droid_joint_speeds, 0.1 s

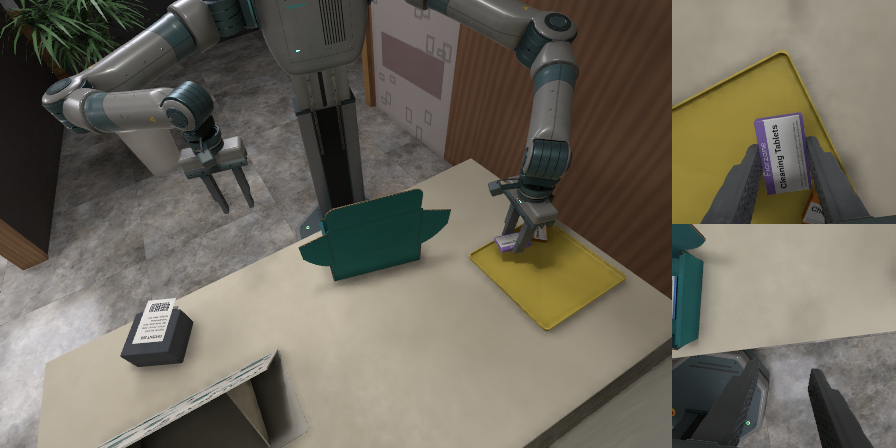R joints 74 57 -75 121 83 -95 62, 511 -301 248, 0 0 -100, 1 -100 0, 50. L joints 67 41 -85 74 76 -76 -59, 679 347 62, 0 0 -100, -100 4 0, 44. Torso joints 830. Base. Camera 1138 -107 790, -67 3 -74, 20 97 -14

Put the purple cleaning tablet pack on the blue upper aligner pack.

[0.00, 0.01, 0.00, 0.02, 0.00, 0.00, 0.01, 0.61, 0.06, 0.23, 0.07, 0.79, -0.07, -0.26, 1.23, 0.74, 0.000, 0.000, 0.000, 0.00]
